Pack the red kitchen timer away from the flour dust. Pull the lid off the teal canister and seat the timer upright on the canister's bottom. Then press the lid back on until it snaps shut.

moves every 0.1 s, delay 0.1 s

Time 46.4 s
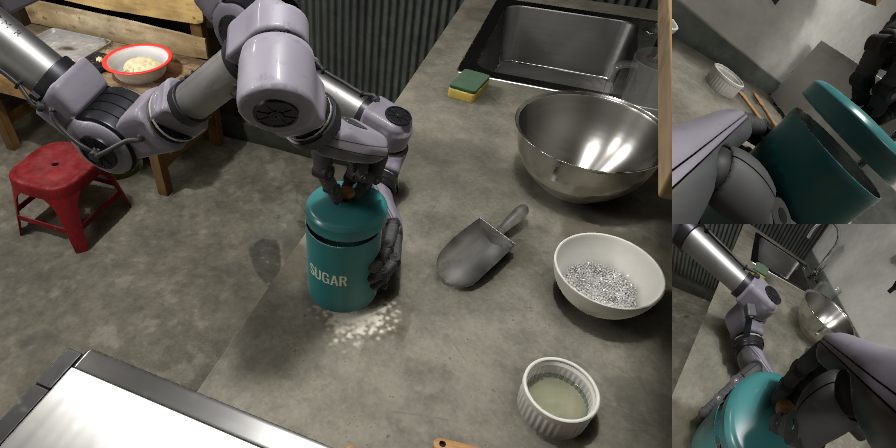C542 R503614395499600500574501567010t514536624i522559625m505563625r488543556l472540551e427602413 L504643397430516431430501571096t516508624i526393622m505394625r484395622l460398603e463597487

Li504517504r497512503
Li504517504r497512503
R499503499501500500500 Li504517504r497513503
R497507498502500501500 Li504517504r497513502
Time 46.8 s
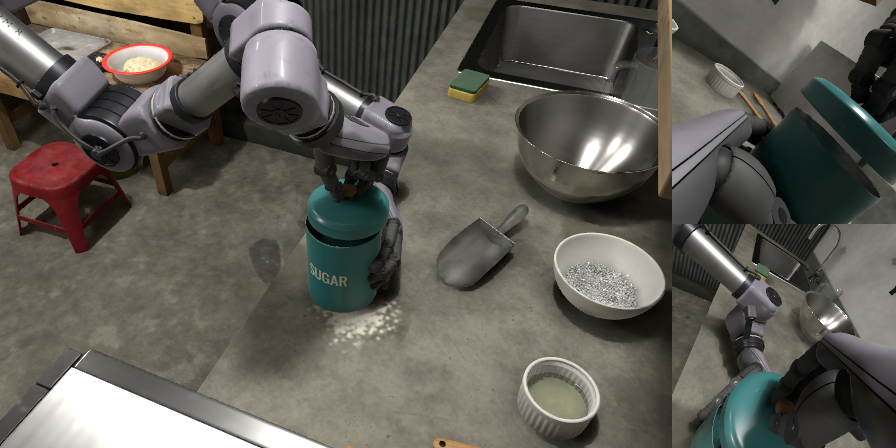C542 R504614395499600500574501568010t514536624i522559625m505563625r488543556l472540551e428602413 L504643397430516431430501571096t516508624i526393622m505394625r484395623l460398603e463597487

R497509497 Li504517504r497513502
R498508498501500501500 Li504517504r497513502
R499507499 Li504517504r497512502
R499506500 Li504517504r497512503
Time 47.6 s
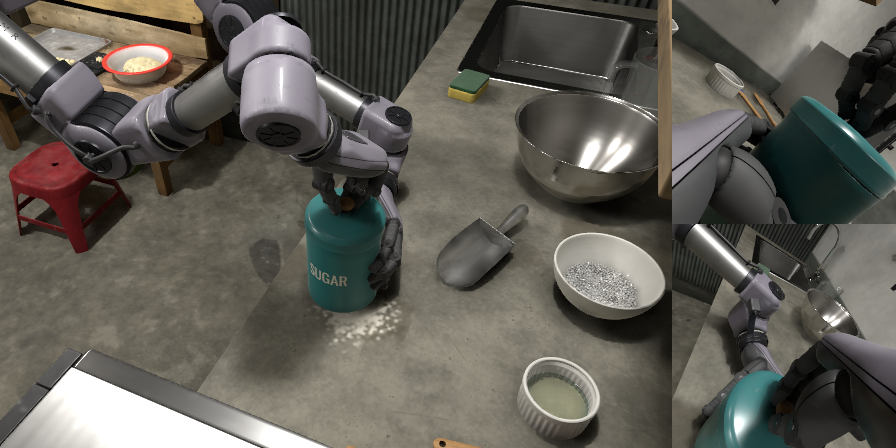C542 R503619394499600503574499567010t514536624i521557624m505562625r488543556l472540551e425604411 L504643396430516430430502571096t516509624i526393622m505394626r484395623l460398603e463597487

R499512501 Li504517504r497513502
Rt507540476i498480491m500481490 Li504517504r497513503
Li504517504r497513503
Li504517504r497513503
Li504517504r497513502
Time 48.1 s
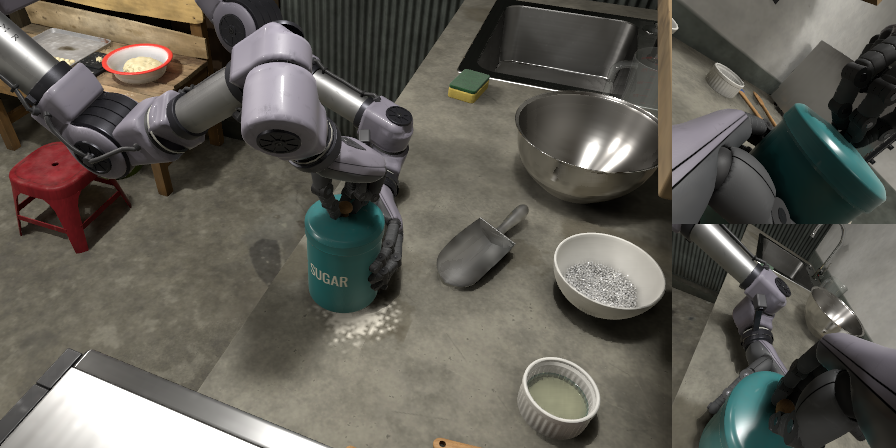C542 R502621395498600502573500568009t514537623i521558624m505562624r488543556l472540551e425605412 L504643396430516431430501571096t515508624i526393622m505394625r484394622l460398603e463597487

R500507498 Li504517504r497513502
R500505498 Li504517504r497513502
R500504498t503522491i499489496m500490496 Lt498476503i502509503m500513501r498507502
Rt500499500i500499500m500499500 Lt499500500i500500501m500501500r500500501
Ri500501500m500501500 Lt500501500i500499500m500499500r500499500l500499500
R499504499 Li500501500l500499499
R499504499t500499500i500501500m500501500 Lt500499500i500502499m500500499r500500499l500499499
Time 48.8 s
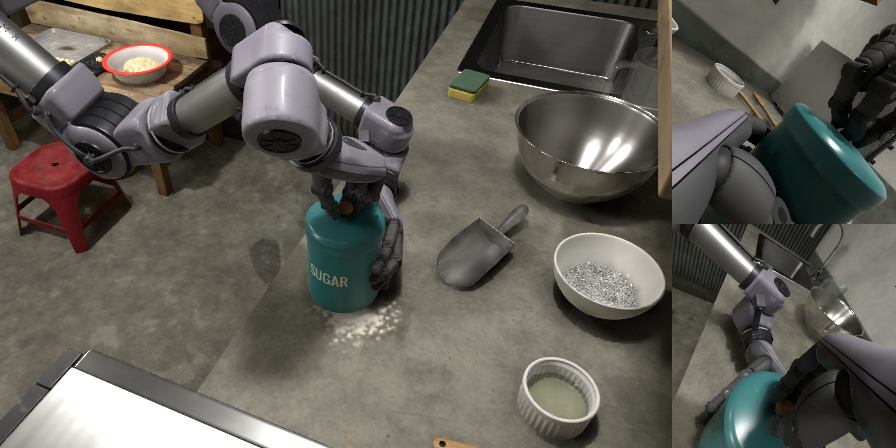C542 R503621395498600502573500568012t514535623i522559624m505564624r488543556l472540551e425605412 L504643396430516431430501571096t515511623i527389621m505392625r484393622l460397602e463597487

Ri500501500m500501500 Lt500499500i500501499m500500499r500499499l500498499
Rt500494500i501505500m500505500 Lt500504499i500496497m500496497r500495497l499494496
Rt500487501i501512501m500510501r500498505l500499504 Lt500512495i501489493m500492494r499495496l498489492
Rt501481501i502517501m500515501r500499505l501497505 Lt500515493i502485489m500488491r499492494
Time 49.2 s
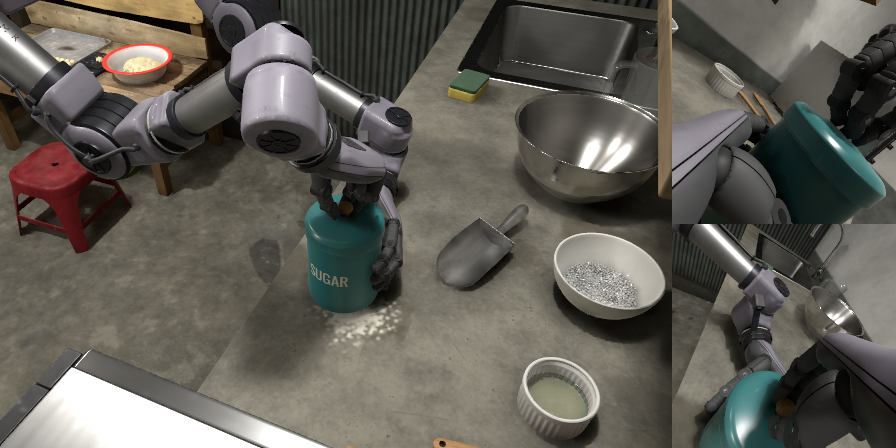C542 R502621395498600502574500568015t514534623i522561624m505566624r488542556l472540551e425605412 L504643397430516431430502571096t515512623i527388619m505389623r483389620l460396602e463597487

Rt501480501i502518501m500516501r500500506l501498506 Lt500514493i502486490m500490492r499492494l498489491
Ri501515500m500513501r500499506l500499505 Li501493495m500495497r499492495l498493494
Rt500500501i501512501 Li500498500l499495496
R500498501t499505501m500506502r500499503l500500502 L502500503500499500500i500502502l499497497
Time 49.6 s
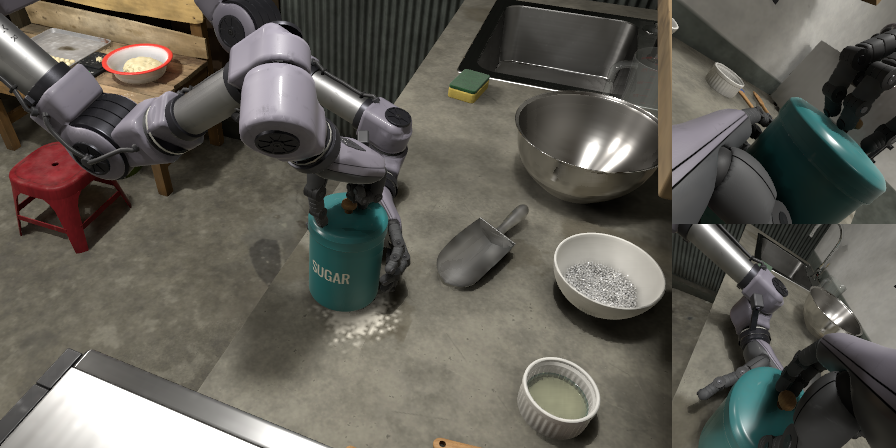C542 R502621394499600502574500568049t516514624i523577624m505579624r489541564l473538558e425605411 L504643397430516431430502571096t515526616i528373609m505378615r482380613l458387595e463597487

R499486501 L504500507500496500500r500499499
R497477499502501497500t500494500i501507500m500509501 L507499512500493500500i500503502
R491477494506502492500t500489500 L508497515500491500500i500503502
R486484491510502488500t500487499i501506500m500507499 L508495518500490500500i500503503
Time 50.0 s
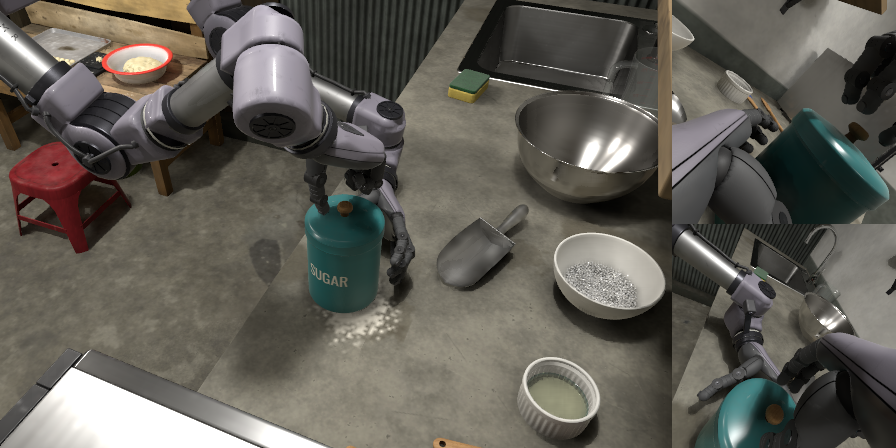C542 R502614394502600504574496567057t515516625i524586625m505588626r489540566l473538559e425604410 L507643400435516426425502566096t515526617i528375611m505378615r482378612l458387595e457604490

R484489490511502486500t500491499i500503500 L508494521500489501500i500503503
R484493490511503486500t500495500i500501500m500501500 L508492523500490501500
R485494490512503485500m500499500 L509490526500490500500
R485495490512503485500m500497500 L507488526500491500500
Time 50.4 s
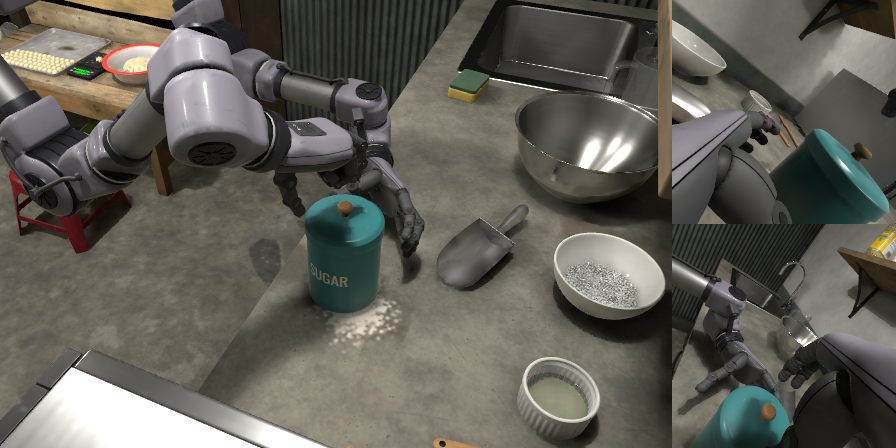C542 R496609390521596518574472562072t515505624i524590625m505592625r489540566l473538559e412611399 L511640409446517417416501554096t515526616i528379614m505378616r482378612l458387595e446614496

R484495490512503486500 L505485525500492500500
R484495490512502486500 L503482524500494500500
R484495490512502485500 L502481524501496500500
R485495491511503485500 L501482521501497500500
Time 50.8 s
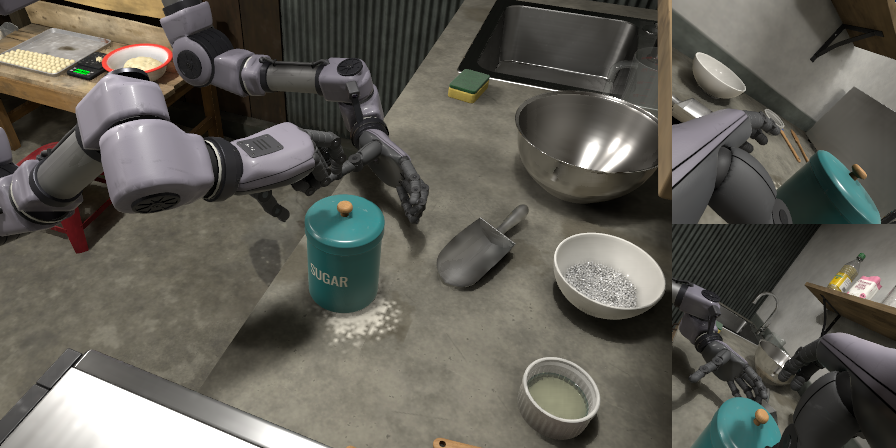C542 R491606387541586532567448553071t515504625i524590625m505590625r489540566l473538559e393615386 L513633419456518412411501545096t515526617i528379615m505378616r482378612l458387595e438619503

R485495491511503485500 L500483518
R487496491510503487500 L500487514500499500500
R490497493508502490500 L501490510
R495498496505501494500 L500495505
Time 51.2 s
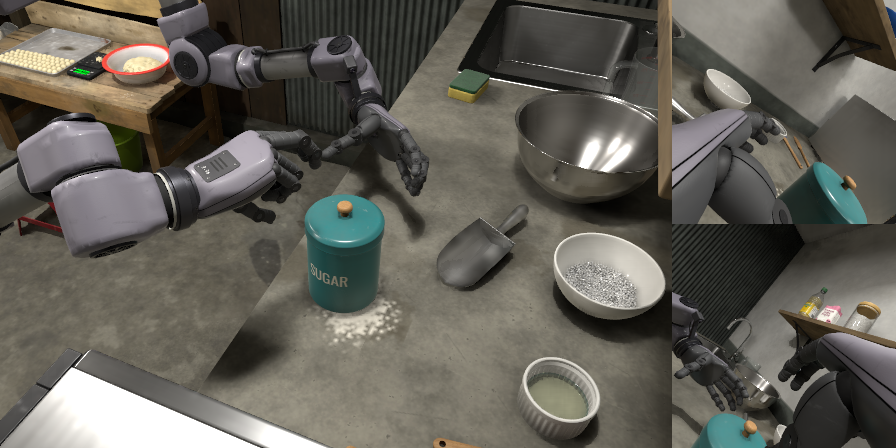C542 R485604384557571541558430542071t515504625i524590625m505590625r489540566l473538559e374613376 L513627426458519411409500542096t515526617i528379615m505378616r482378612l458387595e434622507

L500498502500500500500
hold
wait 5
R499500500
hold
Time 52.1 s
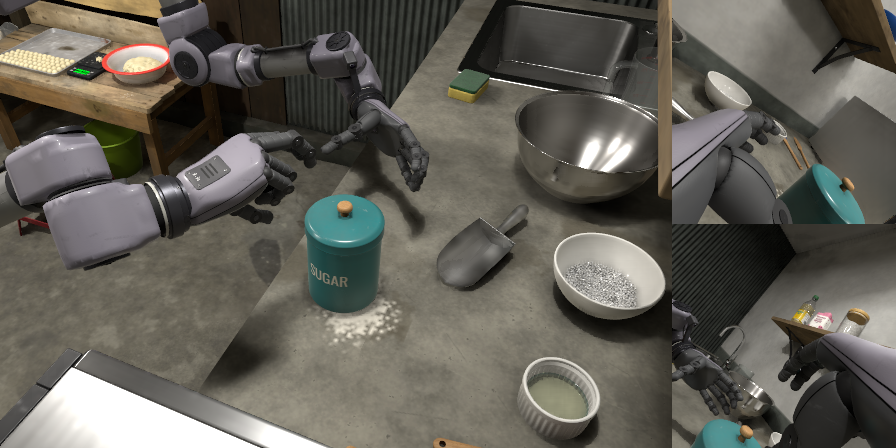C542 R485603383560568543555426539071t515504625i524590625m505590625r489540566l473538559e370611374 L513626427458519411409500542096t515526617i528379615m505378616r482378612l458387595e434622508

hold
hold
hold
hold
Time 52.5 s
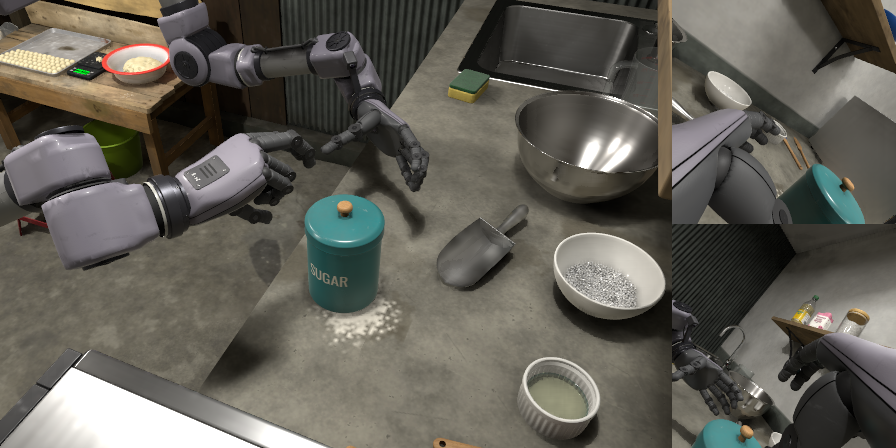C542 R485603383560568543555426539071t515504625i524590625m505590625r489540566l473538559e369611374 L513626427458519411409500542096t515526617i528379615m505378616r482378612l458387595e434622508

hold
hold
hold
hold
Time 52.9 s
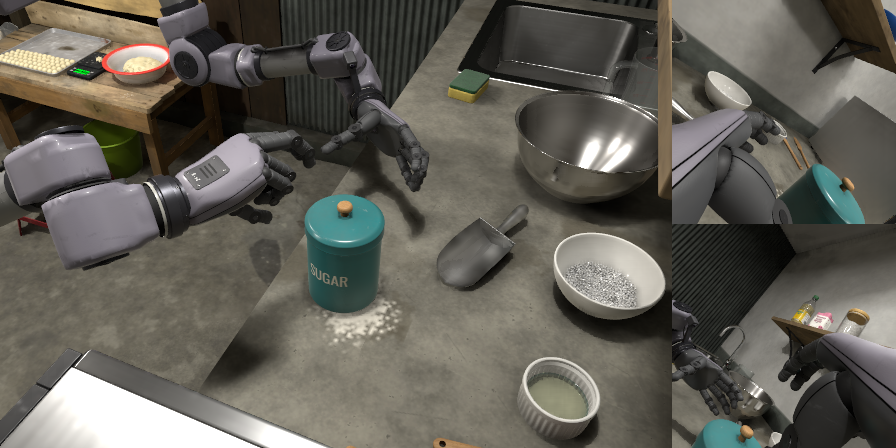C542 R485603383560568543555426539071t515504625i524590625m505590625r489540566l473538559e369611374 L513626427458519411409500542096t515526617i528379615m505378616r482378612l458387595e434622508

done
